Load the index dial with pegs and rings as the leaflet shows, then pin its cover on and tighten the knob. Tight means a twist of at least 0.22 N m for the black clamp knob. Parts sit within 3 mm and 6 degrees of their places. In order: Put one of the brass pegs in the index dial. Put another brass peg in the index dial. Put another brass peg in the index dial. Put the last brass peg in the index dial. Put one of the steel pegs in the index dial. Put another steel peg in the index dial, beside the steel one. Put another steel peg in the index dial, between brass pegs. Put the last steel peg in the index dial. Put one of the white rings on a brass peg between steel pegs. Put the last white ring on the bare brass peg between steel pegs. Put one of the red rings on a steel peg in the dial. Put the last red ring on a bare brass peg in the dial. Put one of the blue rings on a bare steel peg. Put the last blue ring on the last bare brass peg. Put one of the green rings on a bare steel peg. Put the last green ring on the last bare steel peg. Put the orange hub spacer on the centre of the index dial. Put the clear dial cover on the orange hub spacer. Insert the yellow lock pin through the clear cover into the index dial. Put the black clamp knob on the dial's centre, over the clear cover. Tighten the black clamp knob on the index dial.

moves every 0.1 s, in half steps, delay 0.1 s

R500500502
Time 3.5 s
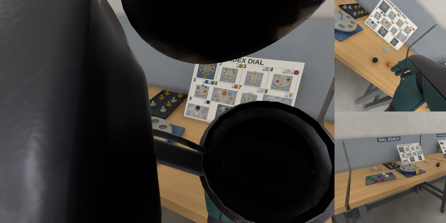C529 R517554284500600500551500586093t515490622i521603619m504605623r487605619l472601598e482510259

B503502500
B512506500
B523511500
B534516500
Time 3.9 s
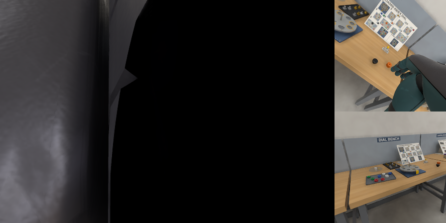C529 R517554287500600500551500586093t515490622i521603619m504605623r487605619l472601598e482510262

B543520500
B550524500
B555527500
B557528500
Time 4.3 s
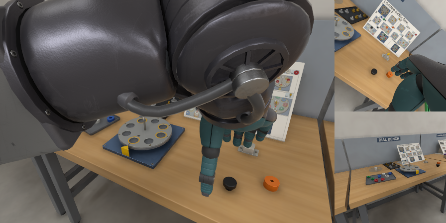C529 R519554310500600500551500586093t515490622i521603619m504605623r487605619l472601598e484511282

B556527500
B553526500
B548523500
B541519500
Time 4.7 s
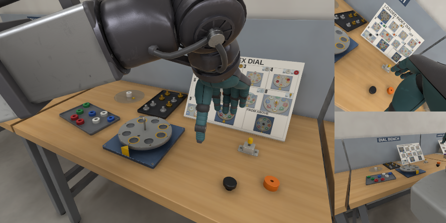C529 R521554336500600500551500586093t515490622i521603619m504605623r487605619l472601598e486510308

B532515500
B520510500
B508504500
hold
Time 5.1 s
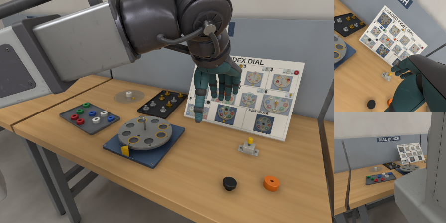C529 R522554350500600499551501586093t515490622i521603619m504605623r487605619l472602598e488510324

hold
hold
hold
hold
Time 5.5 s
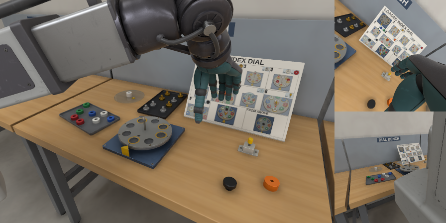C529 R522554349500600500551500586093t515490622i521603619m504605623r487605619l472602598e488510324

Ri501500500r500493502l500499501
Ri502500500m501500500r500469502l501484506
Rm502500500r502439484l505455503
Rm502500500r503437461l508440484
Ri501500500r501459458l508452470
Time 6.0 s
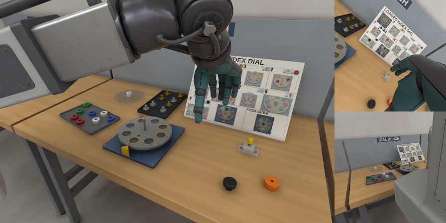C529 R522554349500600500551500586093t515490622i523603619m505605623r490572621l473583605e488510324

Rr501488475l505476473
Rr501498491l503492483
Rr501499496
R499500512t500504500i500497501m500497500l502498495
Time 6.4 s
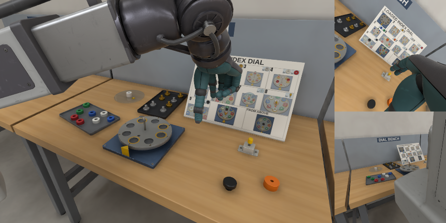C529 R522554349500600500551500586093t515490622i524603619m506605623r491533581l480534576e488510324

R496500530500498500500t500507500i500494502m500493500
R491508555500496500500t500510500i500492503m500490500
R486522583500494500500t500510500i500492502m500489500
R484534599500494500500t500511500i500491502m500489500
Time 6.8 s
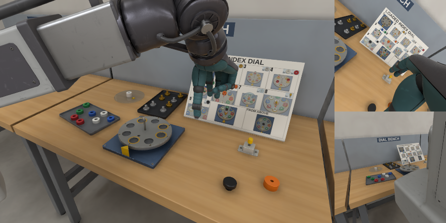C529 R522554353500600500550500587089t515495622i524599621m506600623r491531578l481532571e487511329

R483538605500494500500t500511500i500490501m500489500
R481538605500492500500t500510500i500490501m500489500
R482540603500492500500t500507500i500490500m500489500
R483540605502494500500t500506500i500490500m500489500
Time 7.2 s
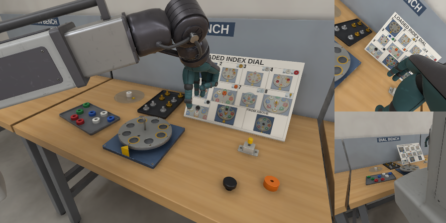C529 R518562376500600499545501589060t515510622i524586623m506585623r492531578l481532571e485517346

R483542605502494500500t500505500i500489500m500489500
R484542603502492498500t500506500i500489500m500489500
R484542603502492498500t500507500i500492500m500495500
R484540603502494500500t500507500i500495500m500496500
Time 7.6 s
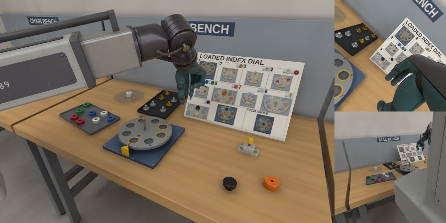C529 R514571399500600499540501592039t515517622i524572623m506571623r492531578l481532571e483525364

R483542605500494500500t500507500i500496500
R483542605500492500500t500504500
R484544603502492500500t500505500
R484544601502494500500t500503499i500498500m500498499
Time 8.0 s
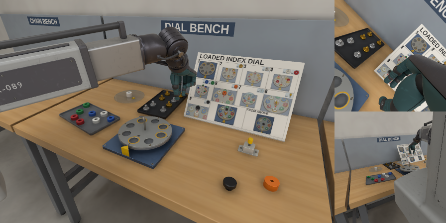C529 R511579418500600499536501593027t515524622i524567623m506567623r492531578l481532571e482532383

R484544601502494500500t500508497i499496499m500495498r500500497l501500498
R484544603502492498500t500502500i500501500m501500500r500501500l501501500
R484544603502492498500i500502500m500501501r500500501
R484544601502494500500
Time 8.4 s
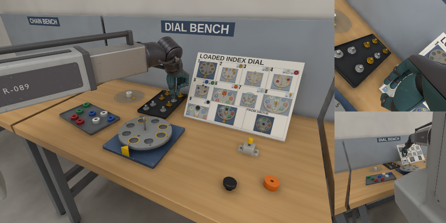C529 R506590443500600499530501595017t515531621i523563623m506564622r492531576l482532570e481540401

R484546599502494500500
R486546597502494500500
R487546595502494500500
R489544577500494500500
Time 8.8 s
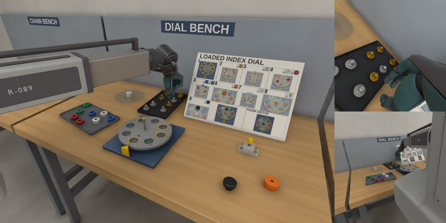C529 R503600464500600499526501597021t515529622i524566623m506566623r492531578l482533570e481548420

R492540547
R497528522
hold
hold
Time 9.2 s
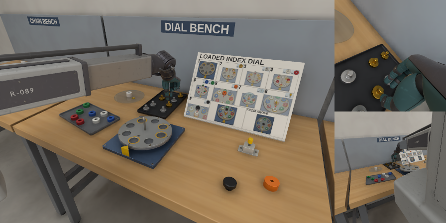C529 R501608476500600499523501597022t515529622i524566623m506566623r492531578l482533570e480555431

hold
R502500500
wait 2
R502500502
hold
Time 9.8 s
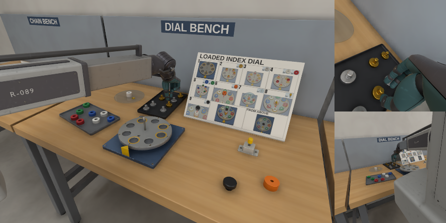C529 R501608476500600499523501597022t515529622i524566623m506566623r492531578l482533570e480556431

R502500500
hold
R502502500
R502508502
R502518502
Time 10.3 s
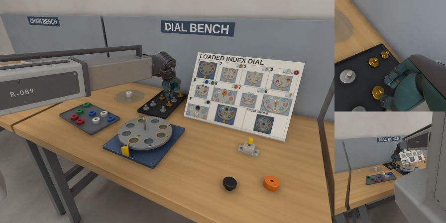C529 R501608476500600499523501597021t515529622i524566623m506566623r492531578l482533570e481556431

R500526502
R500530500
R500528498
R500522500
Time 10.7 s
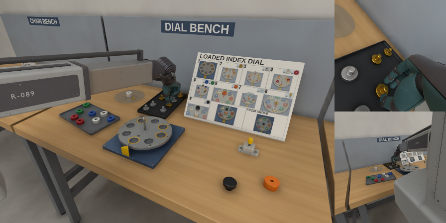C529 R501613476500600499523501597022t515529622i524566623m506566623r492531578l482533570e481560431

R500512500
hold
hold
Rt500504500i500497500m500496500
Rt500506500i500495500m500494500
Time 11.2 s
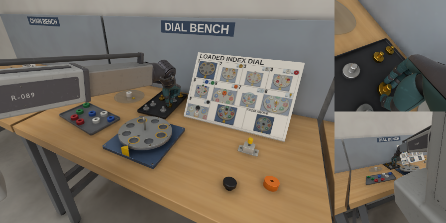C529 R501616476500600499523501597022t515529622i524566623m506566623r492531578l482533570e481563431

Rm500494500
Rt500505500i500495499m500494500
Rt500504500i500495499m500494500
Rt500504500m500494500
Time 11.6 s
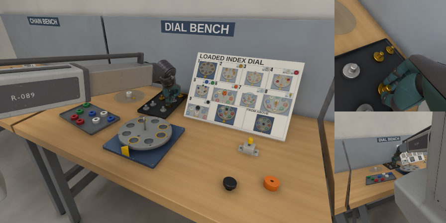C529 R501616476500600499523501597010t515535622i524561623m506559623r492531578l482533570e481563431

Rt499500500i500502501m500499500
Rt500506497i499501500m500498498r500500499
Rt501512495i499498499m500496497r500499496l501499497
Rt501513495i499495499m500494497
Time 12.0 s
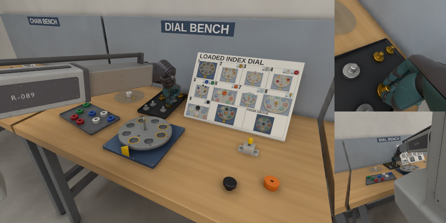C529 R501616476500600499523501597006t515537622i524561622m506556623r492531578l482533570e481563431

R500496500t501510497i499494499r500499496l502499496
R502490500t501505498i499493498m500499500r500499496l502500496
R502480500t501505498i498490497r500499496l502500496
R500470500t501506498r500499496l501499496
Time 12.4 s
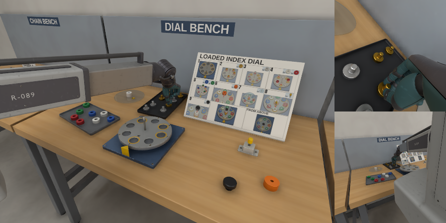C529 R501615476500600499523501597000t515541621i524562623m506551621r492530574l483531566e481562431

R500464502i499491498r500499496l500499496
R502466502t502509497i499491498r500499496l500499496
R502476500t502510496i498490498m500499500r500499496
Rt502511495i498490497m500498499r500499496l501500497
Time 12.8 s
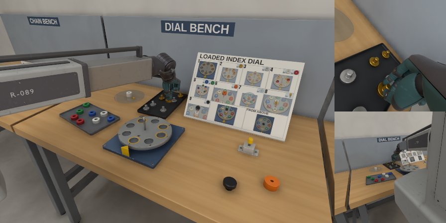C529 R501609476500600499523501597000t515541621i524561623m506551621r492529570l483531560e481556431

R500498500i498490497r500500496
Rt502512496i498489497m500498500
Rr500500497
hold
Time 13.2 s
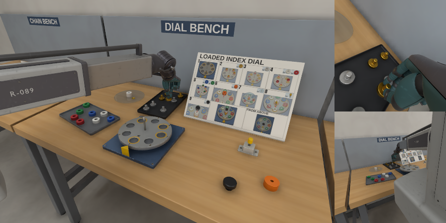C529 R501607476500600499523501597000t514542621i524561623m506550621r492528566l484530557e481555431

R500496500t503512495i497488496r500501498
R500478500m500494497
R498460496502498500500
R487456474500494500500
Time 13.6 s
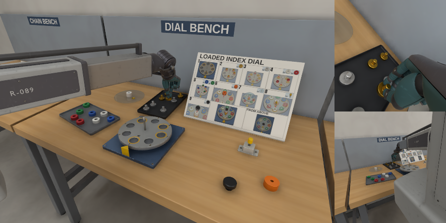C529 R501605476500600499523501597000t515542621i524561622m506550622r493529565l484531557e481553431

R472458450500490500500
R460466431500484500500
R453472418500480500500
R452476410500476500500
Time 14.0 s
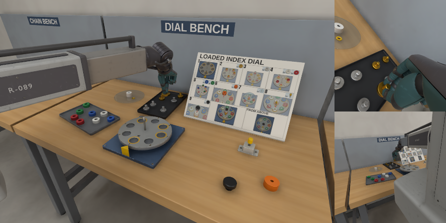C529 R495597467500600500516500599000t516541622i524561622m506547620r493529565l484530557e476546422

R453478408500476502500
R455482408498476502500
R457484408498474502500t500512495i498488497m499498499r499500498
R459486406498470502500
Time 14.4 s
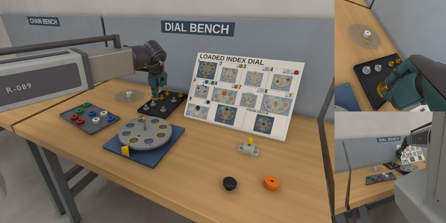C529 R485592447501600500498500600000t516541622i523561622m506547620r493529565l484530557e469542403

R461488405498470502500
R461490403498468502500
R463494403500466502500
R469498404498466502500
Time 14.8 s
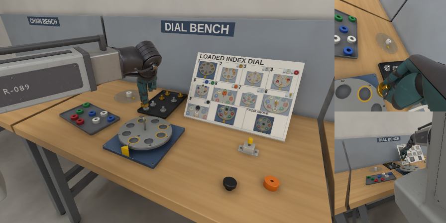C529 R476589426501600500476500597000t515541622i523561623m506547620r492529565l483530557e465540386

R475502406498464502500
R482512413498462502500
R489524420498464502500
R497542437498470502500
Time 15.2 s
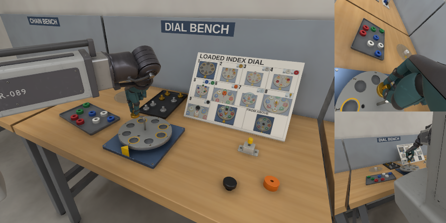C529 R470590406501600501451500587000t515541622i523561623m506547620r492529565l483530557e464540372

R503558458498476502500
R505562478496486500500
R503552492
R500530500
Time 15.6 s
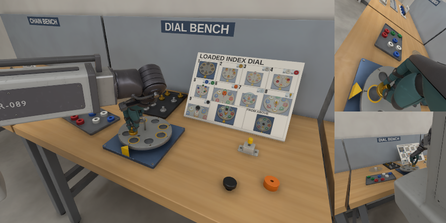C529 R469601396501600500437500578000t515541622i523561623m506547620r492529565l483530557e467549366

hold
hold
hold
R500500500
R500504498
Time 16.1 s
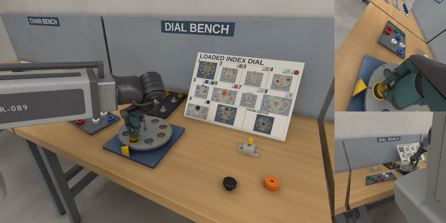C529 R469605395501600500437501578000t515541622i523561623m506547620r492529565l483530557e467552367

R500508498
R500512500
R500514502
R500512502
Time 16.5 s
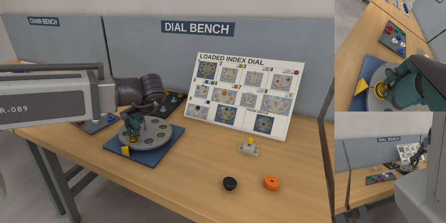C529 R469606395501600500437501578000t515541622i523561623m506547620r492529565l483530557e467553366

hold
R502502500
hold
hold
